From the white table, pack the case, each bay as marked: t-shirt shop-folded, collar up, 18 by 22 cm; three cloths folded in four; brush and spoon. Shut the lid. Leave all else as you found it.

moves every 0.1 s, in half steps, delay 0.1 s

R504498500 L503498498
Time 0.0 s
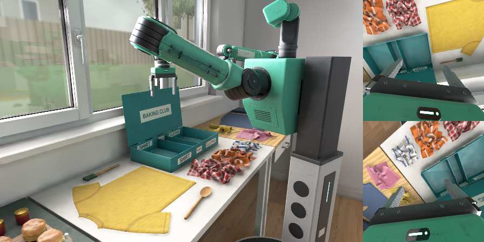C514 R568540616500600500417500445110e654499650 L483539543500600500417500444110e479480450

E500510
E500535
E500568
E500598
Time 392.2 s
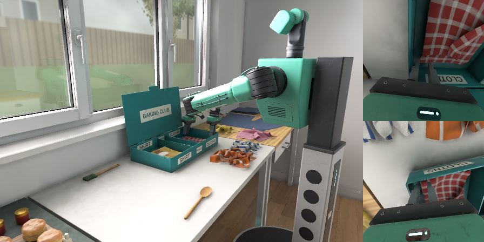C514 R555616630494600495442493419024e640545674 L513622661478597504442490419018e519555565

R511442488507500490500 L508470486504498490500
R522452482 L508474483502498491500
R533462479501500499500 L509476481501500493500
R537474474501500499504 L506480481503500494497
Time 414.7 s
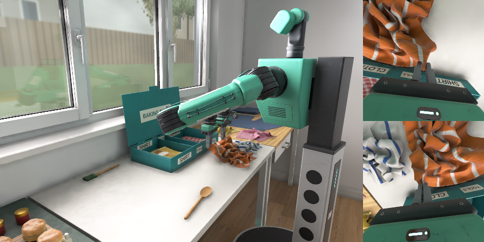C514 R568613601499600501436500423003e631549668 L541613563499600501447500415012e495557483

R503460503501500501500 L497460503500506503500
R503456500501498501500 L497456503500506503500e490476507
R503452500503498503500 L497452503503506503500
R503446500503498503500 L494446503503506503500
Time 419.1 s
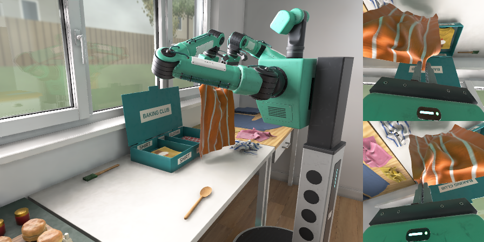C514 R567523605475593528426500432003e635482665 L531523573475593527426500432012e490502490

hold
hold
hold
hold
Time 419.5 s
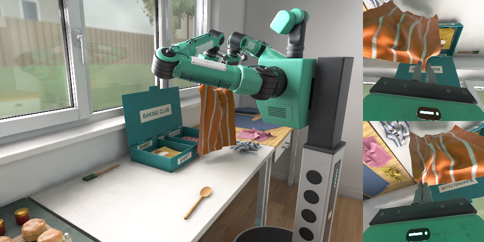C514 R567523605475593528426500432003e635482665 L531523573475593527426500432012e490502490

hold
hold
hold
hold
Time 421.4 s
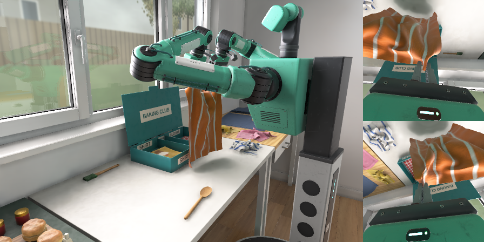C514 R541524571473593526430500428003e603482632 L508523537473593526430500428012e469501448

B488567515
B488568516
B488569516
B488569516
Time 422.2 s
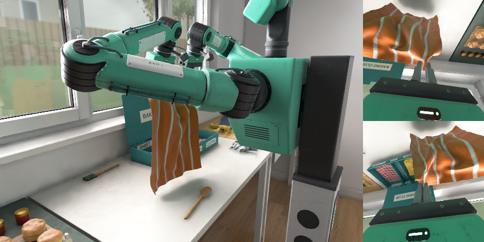C514 R503523512471593524437500422003e559482579 L473524475471593523438500422012e443501383

B491553512
B492547511
B493540510
B494533508
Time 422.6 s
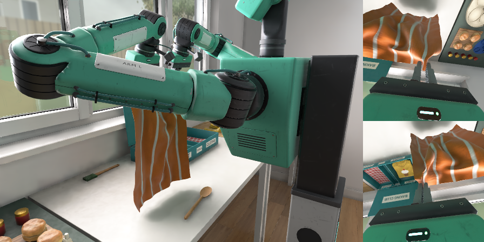C514 R490523489470593523440500420003e545482559 L461524451470593522440500420012e436501360

B496526506
B497518504
B498510502
hold
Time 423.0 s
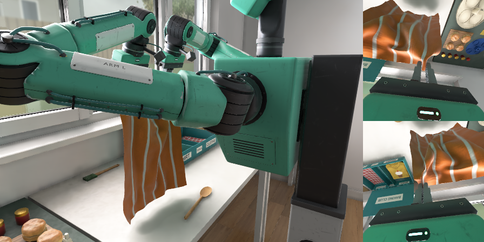C514 R485523478470593522441500419003e539482551 L457523439470593522442500419012e433501350

hold
hold
hold
hold
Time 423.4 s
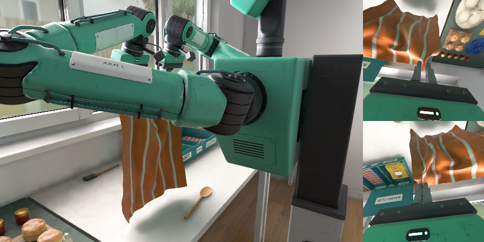C514 R485523479470593522441500419003e539482551 L457523440470593521442500419012e433501350

hold
hold
hold
hold
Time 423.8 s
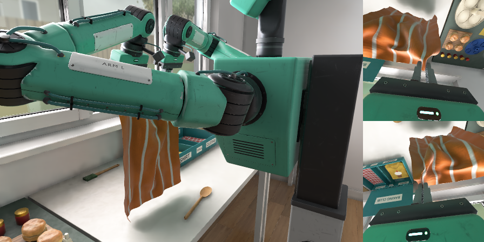C514 R485523478470593522442500419003e539482550 L457523439470593522442500419012e433502350

hold
hold
R494498509501500502500 L493498507501500502500
R484498519 L484498519
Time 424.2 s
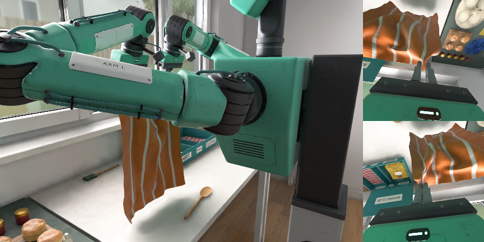C514 R485523478470593522442500419003e539482551 L456523439470593522442500419012e433502350

R477498526502500503500 L477498526502500503500
R475498530 L474498529
R473498531502500503500 L472498530502500503500
R469498532503500505500 L470496534503500505500
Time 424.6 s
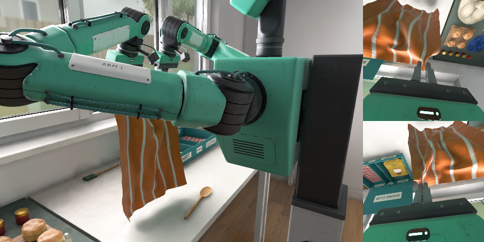C514 R479523484468592523441500419003e540484553 L450523445468592523442500419012e431503353

R463498538503500505500 L463496538505500507500
R458496545502500506500 L457496543505500507500
R453496551503498508500 L452498549503500505500
R448496554505498507500e507510510 L448496554505500507500e493500532
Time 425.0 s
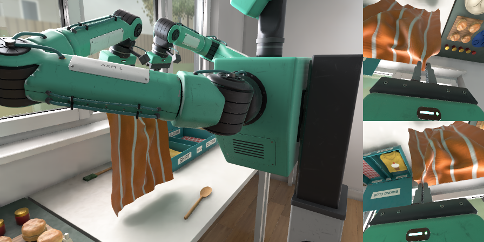C514 R470523493465590525441500419003e542487555 L441523454465590525441500419012e430504359

R444496559505500507500e505508507 L445496557506500508500
R443496561506500508500e502510506 L441494559506500508500
R441496562506500508500e499514506 L440494560506500508500
R438496564506500508500e495514503 L438496561506500508500
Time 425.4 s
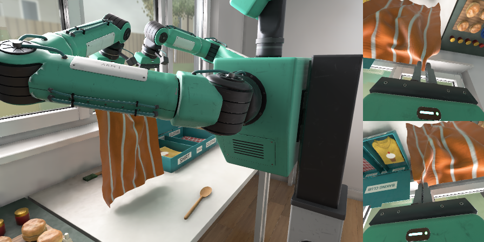C514 R456523506461587529442501419003e542489556 L428523466461588528442500419012e429504366

R439496563506500508500e494514502 L438496561506500508500
R441496559504500509500e492514499 L440496560506500508500
R443496555504500509500e490512497 L443496558506500508500
R448496554505500507500 L447494553506500508500
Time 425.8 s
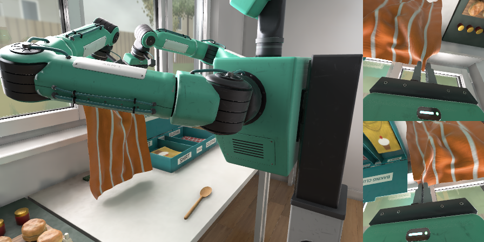C514 R442522519456584532441500419003e541491556 L414523479457585531442500419012e428505376

R450496550505500507500 L450494548505500507500
R455496544505498507500 L455496544505500507500
R462496539503498505500 L460496541505500507500
R467496536503500505500 L467494536503500505500
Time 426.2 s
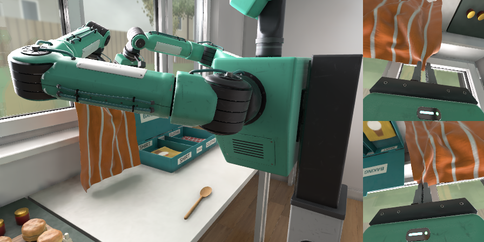C514 R432522529453582534442500419003e539493555 L404522489453582533442500419012e428505382

R470494531503500505500 L472494530503500505500
R474496526502500503500e489502491 L475496527e503498528
R479496522502500503500 L477496523502500503500e503496525
R482496520502500503500 L480496520502500503500
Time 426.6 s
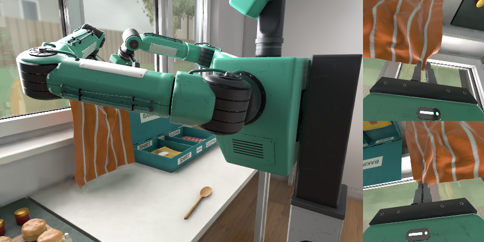C514 R425522536451580535442500419003e536494554 L396522496451580535442500419012e428505388

R491498511 L491498511
hold
hold
R504498499 L503496498
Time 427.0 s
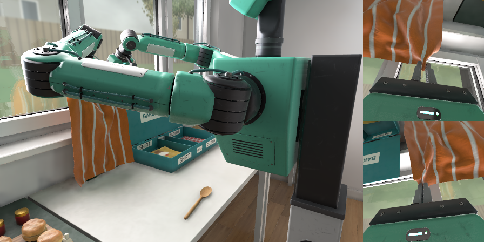C514 R422522539450579536442500419003e535494553 L393522499450579536442500419012e428505390

hold
hold
R502498499 L502498499
hold
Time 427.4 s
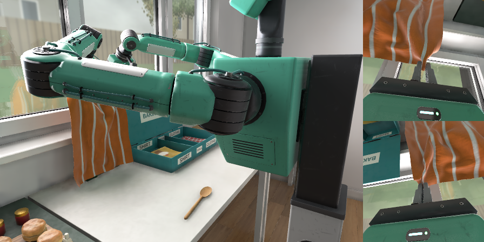C514 R422522539450579536442500419003e535494553 L393522499450579536442500419012e428505390

hold
L503496498
hold
hold
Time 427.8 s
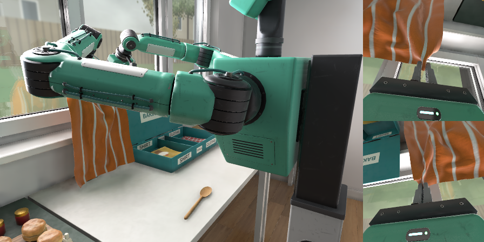C514 R422522539450579536442500419003e535494553 L393522498450579536442500419012e428505390

hold
hold
hold
hold
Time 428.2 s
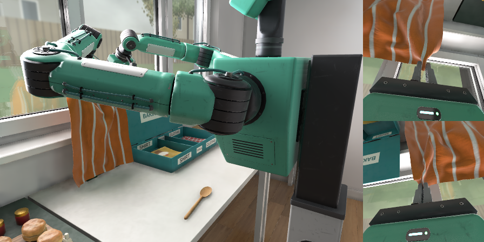C514 R422522539450579536442500419003e535494553 L393522498450579536442500419012e428505390

hold
hold
hold
hold
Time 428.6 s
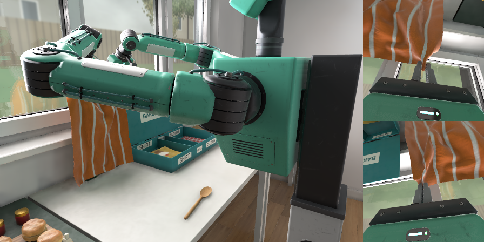C514 R422522539450579536442500419003e535494553 L393521498450579536442500419012e428505390

hold
hold
hold
hold
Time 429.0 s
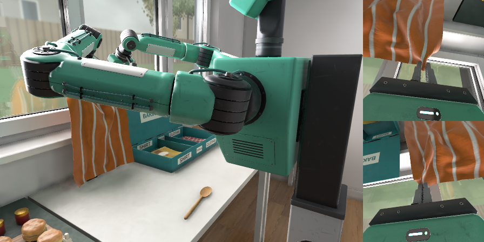C514 R422522539450579536442500419003e535494553 L393521498450579536442500419012e428505390

hold
L504498499
R509504496 L511504495
R517512490 L515510490499500498500
R520514486497500500500 L518514487
R520514486 L521514488
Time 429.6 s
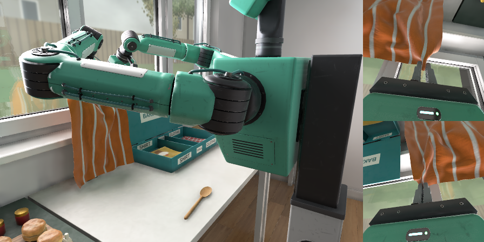C514 R424524537450579536442500419003e537495554 L395523497451579535442500419012e428506388

R521516485499500498500 L521516485499500498500
R523516484499500498500 L523516484498500497500
R524516483498500497500 L526516481
R529518482 L529518482499500498500
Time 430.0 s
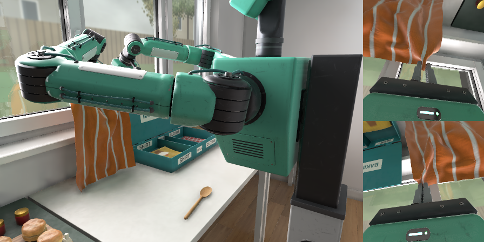C514 R428527534451580535441500419003e538497556 L399527494452580535441500419012e427508384

R532520480498500497500 L532520480498500497500
R533522477497500495500e509504509 L533520477497500495500e500506483
R536522474497500495500 L537522476497500495500e499504481
R539522472497498495500 L540522474497500495500
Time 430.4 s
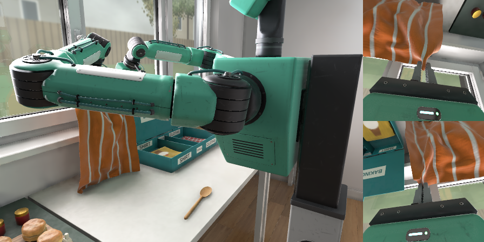C514 R434532530454582533441500419003e541497558 L405532489453582534441500419012e427510380

R542524470495498493500 L542524470495500493500
R545524470495500493500 L546524467495500493500
R548524468495500493500 L547524466495500493500
R550526464495500493500 L552526466494500492500
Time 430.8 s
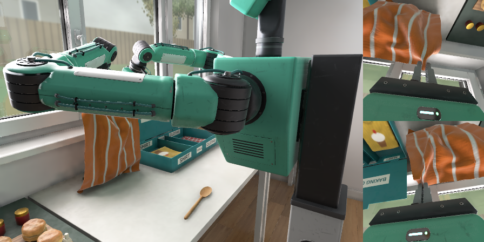C514 R443538523457585531442500419003e543500561 L414538483457585531441500419012e427512375

R554526462494500492500e507506507 L555524463494498492500
R557526462493500490500e506506505 L555526461493500490500
R558526461493500490500e507510507 L557526459493500490500
R557528459493500490500e505514507 L558528461493500490500e502506482
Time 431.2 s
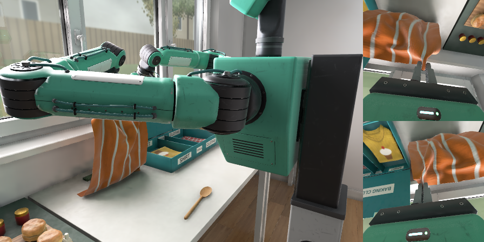C514 R455544515462588527442500419003e545501563 L425544475463589527441500419012e427514370

R554532462492500489500e501516504 L555532463493500490500
R549536465492500489500e502518506 L550536467492500489500
R546544467492500489500 L547544466491500487500
R542550470492500489500 L542548470491500487500
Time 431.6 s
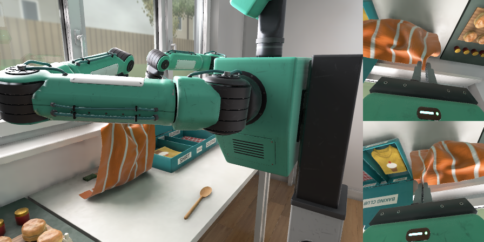C514 R465552507469592522442500419003e546505564 L437552467469593522442500419012e427517367

R539552472491500487500 L540552474491500487500
R537552476490500490500 L537550476492500489500
R534550478491500491500 L534550476493500490500
R532548480493500490500 L531548478493500490500
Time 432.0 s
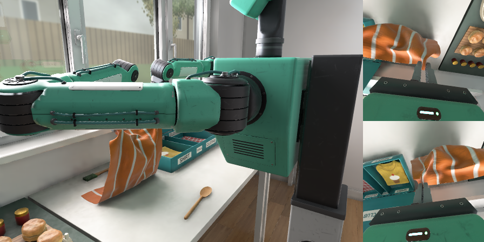C514 R473563501477596516441499419003e545512565 L445563461478596517441501419012e427522365

R528546480494500492500 L529544482494500492500
R524544483495500493500e496520498 L526542484495500493500e503514500
R522540487495498493500 L522540487495500493500
R521538488495498493500 L521538488495500493500
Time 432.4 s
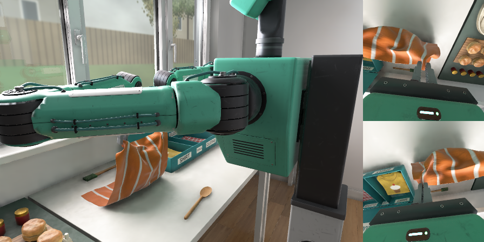C514 R479574497483598512441500419003e545517565 L450573457484598512442501419012e427526364

R519536489495500493500 L519536489497500495500
R516532488497500495500 L516532488497500495500
R516530488497500495500 L516528488497500495500
R515526490498500497500 L515524490498500497500
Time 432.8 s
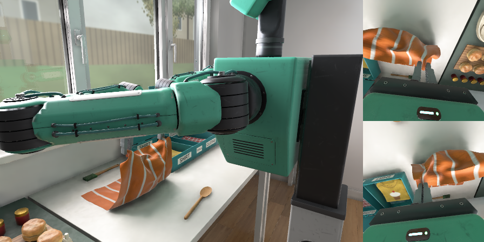C514 R482582495487599509442500419003e545522565 L453581455488599509442501419012e428530363

R514524492498500497500 L516524491496500498500
R514522492498500497500 L514522492495500496500
R513520493498500497500 L513520493
R511518492498500497500 L510518493498500497500
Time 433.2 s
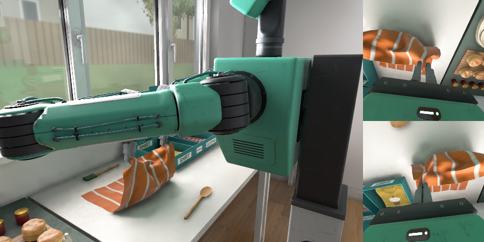C514 R485587493490599507442500419003e544525565 L456587453490599507441500419012e428533363

R508510494 L508510494
hold
hold
hold
